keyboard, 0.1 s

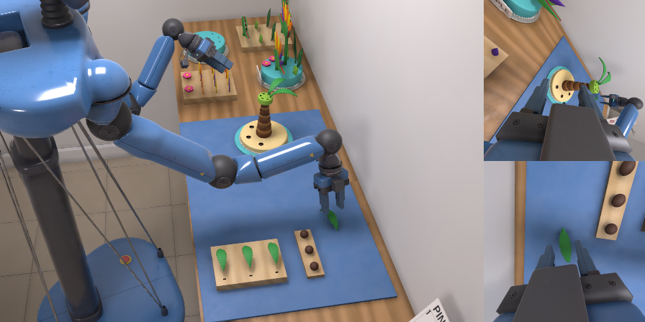R 278 1292 1188, 12 96 -24, -89 0 -46, 43. L -58 1148 1730, 79 60 -12, 40 -65 -65, 60. Base. Camera 2193, 0 68 73, 100 0 0

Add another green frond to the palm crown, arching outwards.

R> f4
